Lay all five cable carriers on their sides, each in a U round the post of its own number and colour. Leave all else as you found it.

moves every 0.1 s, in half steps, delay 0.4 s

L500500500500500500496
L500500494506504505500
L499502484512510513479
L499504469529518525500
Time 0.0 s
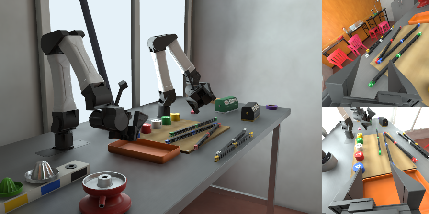C513 R484575549559535573580489440075 L550574629533523408421561487075

L496508453545528536482
L489514443560534540500
L479524438573536538500
L472534442580536530500
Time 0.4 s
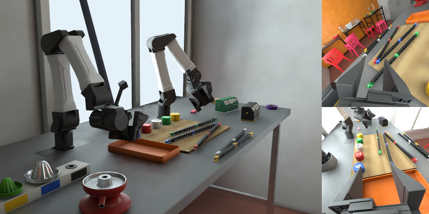C513 R484575549559535573580489440075 L550574627527530408418557494050

L468542449583534518500
L471546459583532504500
L473548466581530492497
L479542473567526486500
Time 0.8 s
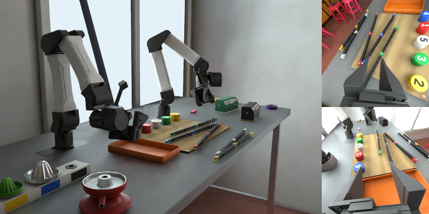C513 R484575549559535573580489440075 L547577616496567425410530531032

L485532479550520485500
L494518487529512487500
L500508492
hold
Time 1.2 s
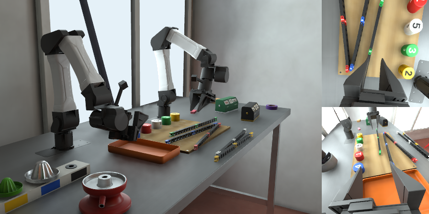C513 R484575549559535573580489440075 L541586609483594472419503559029

hold
hold
hold
hold
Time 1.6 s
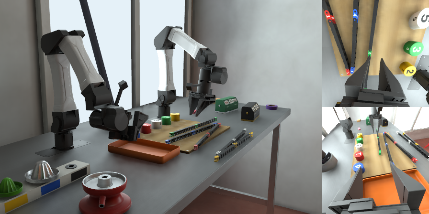C513 R484575549559535573580489440075 L539589608487599491425496566029

hold
hold
L506504494
L505510496500496500500
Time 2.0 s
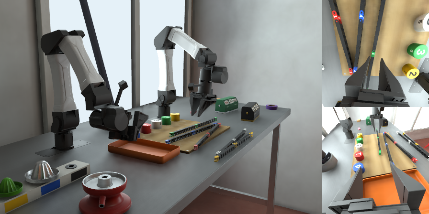C513 R484575549559535573580489440075 L539589608486599491425496566029

L504520499501498502500
L499532498
L499542498501500504500
L501542497
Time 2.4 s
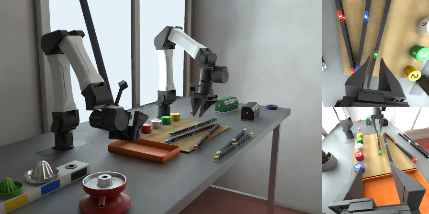C513 R484575549559535573580489440075 L540589607488599490424497565029

L501538496
L499528498
L500520500
hold
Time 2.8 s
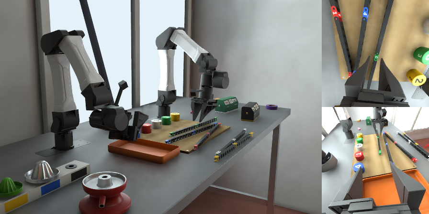C513 R484575549559535573580489440075 L540595607486599491424495565029

L499504498
hold
L500502500498500501471
hold
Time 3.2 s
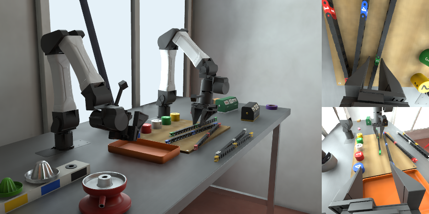C513 R484575549559535573580489440075 L540600607486599491424495565029

hold
L499500498
hold
hold
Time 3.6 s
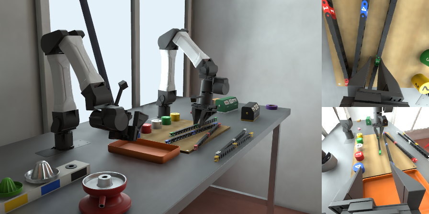C513 R484575549559535573580489440075 L540601607485599491424495565012

L500494500500500500500
L501486497
L502472493497508499500
L503460489495520497500
L504450478492540496500
L503446468491560497500
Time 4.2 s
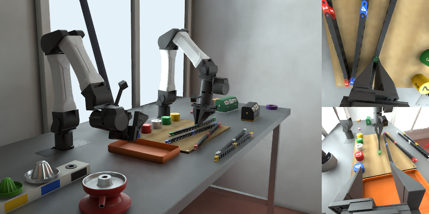C513 R484575549559535573580489440075 L540600607485599491424495565009

L504450459491584497500
L503456455489604499500
L502470460489616499500
L500482466489622499500
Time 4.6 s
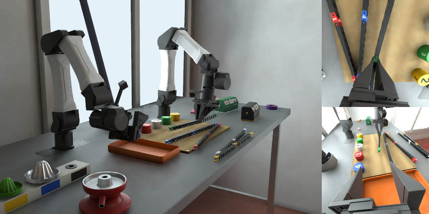C513 R484575549559535573580489440075 L540594605486599490433498574009

L492490480489626499500
L482492495490624501500
L470494511490622503500
L458496528491618505500
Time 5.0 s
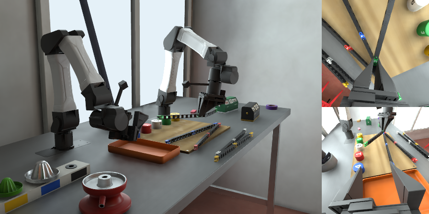C513 R484575549559535573580489440075 L541585597482598494489504599009

L448496543494612506500
L441496554497602509500
L432496565501592510500
L426496573505582509500
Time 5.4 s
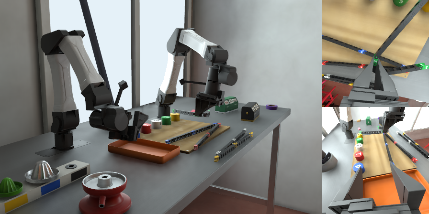C513 R484575549559535573580489440075 L538584595481598502564511576009

L420496579507574508500
L418496580504568507500
L419498577504562507500
L424498574504554505500
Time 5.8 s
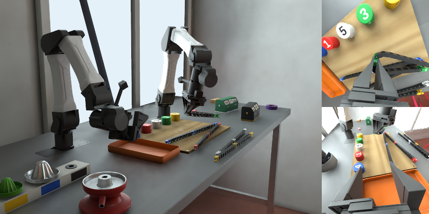C513 R484575549559535573580489440075 L527583604480597513597517517009

L428500566504544505500
L432500557504534505500
L441500545504524505500
L453498538503516503500
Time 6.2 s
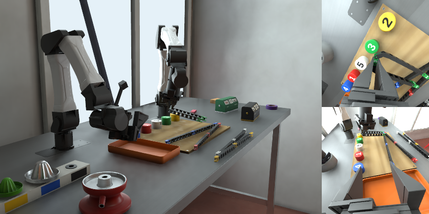C513 R484575549559535573580489440075 L512583619484596523594522473009

L468498526503510501500
L479500519503506501500
hold
L495500506
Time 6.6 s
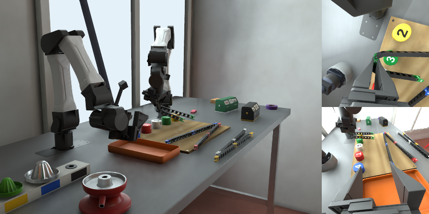C513 R484575549559535573580489440075 L499583629487595529583526451009

L499500503502500499500
hold
hold
hold
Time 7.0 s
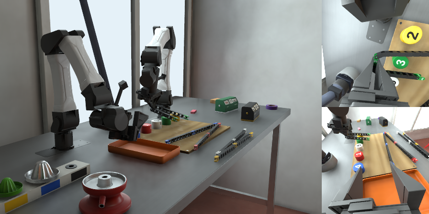C513 R484575549559535573580489440075 L495583633487594530580528447009

hold
L503504503502500499500
L508510504503502497500
L513516500501502496500
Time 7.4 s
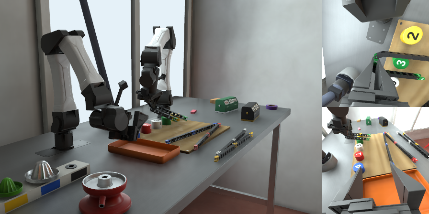C513 R484575549559535573580489440075 L495583633488594531580528447009

L520522496500502494500
L526524490497502490500
L527524485495502489500
L527524485492502488500
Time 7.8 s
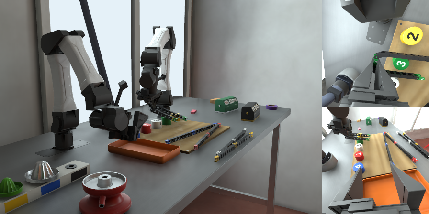C513 R484575549559535573580489440075 L495584633488594532580528447009

L525524486491502486500
L520528490491500484500
L515530493491500484500
L510532499491500484500
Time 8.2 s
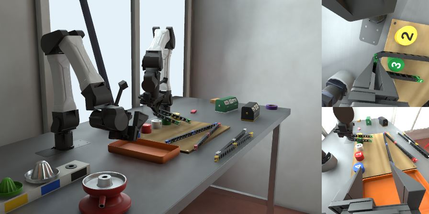C513 R484575549559535573580489440075 L499588632493595530581523446009

L506534500491502486500
L504528501492500488500
L503520501495500491500
L501512502
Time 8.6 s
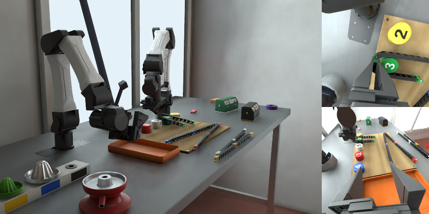C513 R484575549559535573580489440075 L502593629501597525582513444009

hold
hold
L500502500500500500510
L500502500500500500507
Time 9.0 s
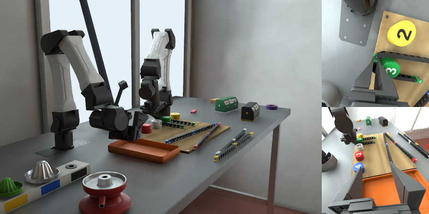C513 R484575549559535573580489440075 L503599629510598519583503444009

hold
hold
hold
hold
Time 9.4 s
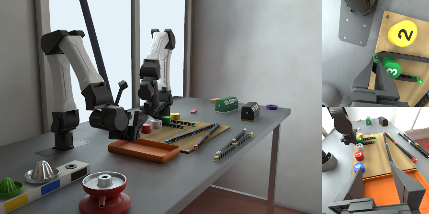C513 R484575549559535573580489440075 L503599630508598520582504443019

R498500488487498493500
R498500473470498484500
R497498449443494472500 L506492498
R492498427421490462500 L506478498
R482498407406484460500 L508456498497500497500
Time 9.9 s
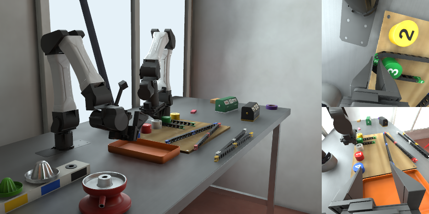C513 R484575549559535573580489440075 L503599630509598520582504443016

R468498397399480464500 L508440493496500499503
R454498391397474473500 L518438476490502503500
R444498392398470481500 L531448453485504505506
R433494391403466490500 L547466423476508510500
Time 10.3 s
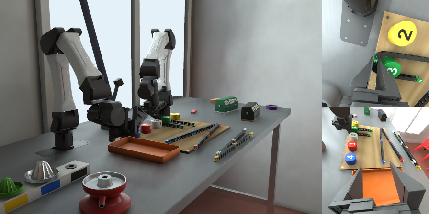C513 R484575540564546562577459451075 L503597630510598519582503443016

R425492393410466499500 L560482402469510514505
R417488400416466507500 L569496393463512516500
R410484406421464514500 L572504394463512516500
R406480412427462521500 L571508397465512515500
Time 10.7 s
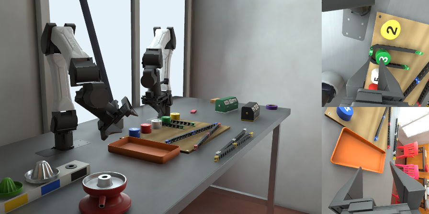C513 R476574520567566534569428504075 L506587625508599513582501442025

R401476417432462523500 L567512398465512517500
R400472428439462527500 L565514398465512517500
R406470439448466529500 L560516404469510516500
R427474453461474524500 L547514423474508512500
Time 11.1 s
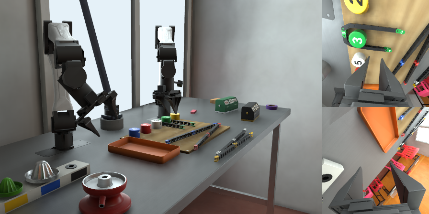C513 R462573501561579507563446556075 L518585606499600491578495438030

R448480468474482518500 L533512444481506508500
R472488484486490510500 L516506470491504505500
L507504487
hold
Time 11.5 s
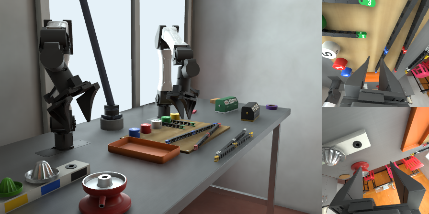C513 R444568487548587486552485584075 L530588587487595471574490434030

hold
L501506496
L502516493
L501530491498502501500
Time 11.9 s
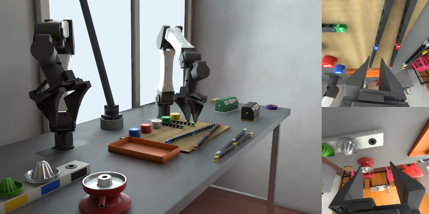C513 R437565483542588479545500589075 L534589580482592464573488433030

L500540492497502503500
L500542494
L499536496
L499528498
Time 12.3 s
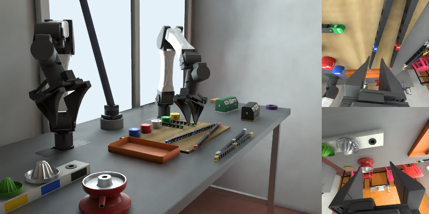C513 R437565483542588479545500589075 L534591580482592464573488433030

L501518497
hold
L499504498
hold
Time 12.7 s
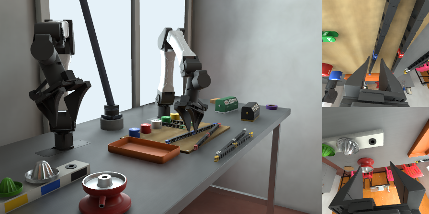C513 R437565483542588479545500589075 L534598579481591463573488433030

L500502500500500500470
hold
hold
hold
hold
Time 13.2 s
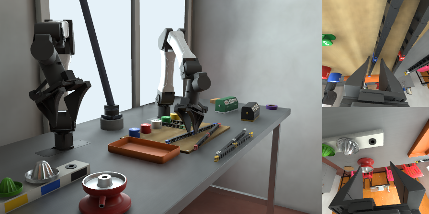C513 R437565483542588479545500589075 L534600579481591463573488433030

hold
hold
hold
L502494499500500500500
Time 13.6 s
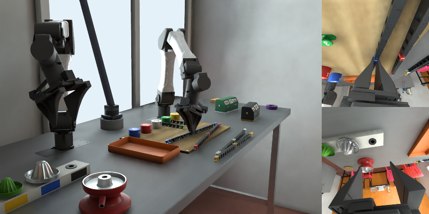C513 R437565483542588479545500589075 L534600579481591463573488433009

L499488498503500501500
L494476500504498505500
L485466500506498506500
L466456500509498510500
L449450499512496511500
L429452501510496514500
L413458504510494514500
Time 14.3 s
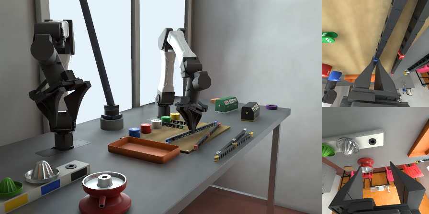C513 R437565483542588479545500589075 L534598579480591464574490433009

L399466506510494514500
L391474506510492512500
L385482506507492510500
L380488504507492508500
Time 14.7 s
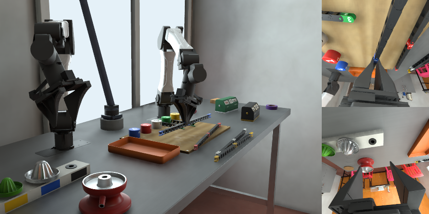C513 R437565483542588479545500589075 L525590579475592470575499434009

L384492502507492508500
L387496501507492508500
L394498501507492508500
L398498502505492509500
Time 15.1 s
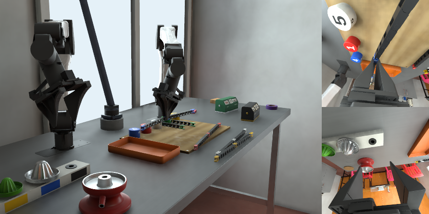C513 R437565483542588479545500589075 L505584580469591474578509438009

L406498502505494511500
L412498500505494511500
L425500500505496509500
L439502500502496508500
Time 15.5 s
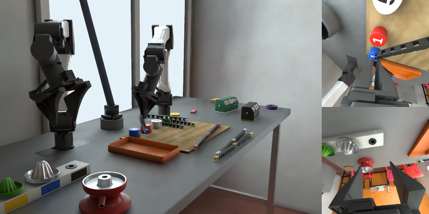C513 R437565483542588479545500589075 L484583580465591477580516442009

L458502500504498505500
L472500498
L485500498503500501500
L493500498
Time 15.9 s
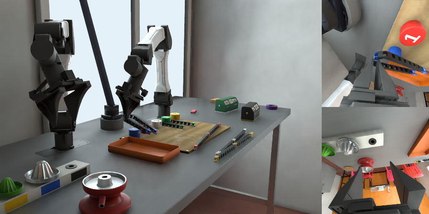C513 R437565483542588479545500589075 L468583581460589478581523446009

hold
hold
hold
L501504497498500501500
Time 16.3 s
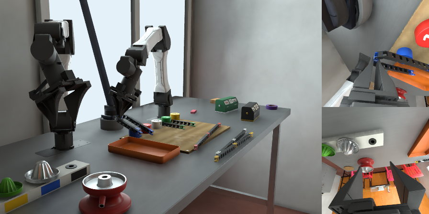C513 R437565483542588479545500589075 L462584581458588480581526447009

L505508494496500501500
L510512491496500499500
L517516486492500496500
L522520483492500494500
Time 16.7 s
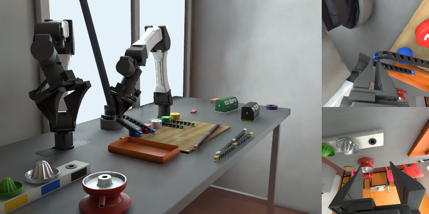C513 R437565483542588479545500589075 L462584581458589480581526447009

L524522484493500492500
L524522484493502492500
L522522485493502490500
L521522485492500488500
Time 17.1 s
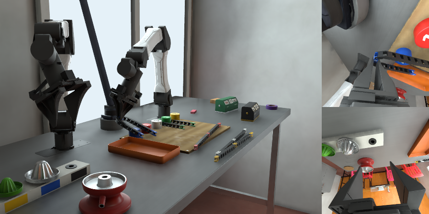C513 R437565483542588479545500589075 L464586579459588478581524447009

L517522488491500486500
L512526492491500484500
L506528494491500484500
L501530497491500486500
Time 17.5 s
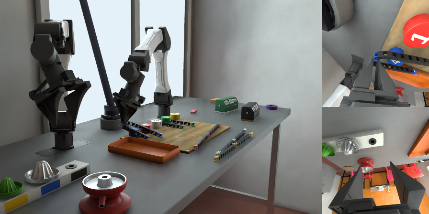C513 R437565483542588479545500589075 L468590577463589474582518445009

L500528500492500488500
L500524500493500492500
L500518500496500493500
L499510498
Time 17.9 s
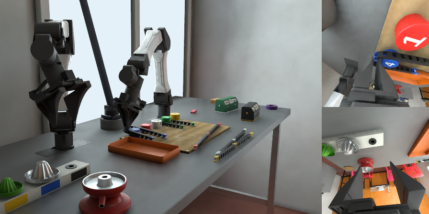C513 R437565483542588479545500589075 L470595575472591469583507445009

hold
hold
L500502500500500500510
L500502500500500500507
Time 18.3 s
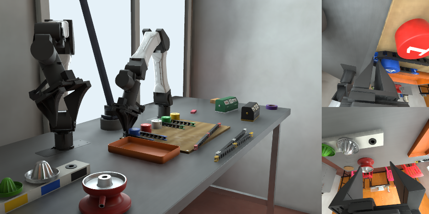C513 R437565483542588479545500589075 L470599575478591466583500445009

hold
hold
hold
hold
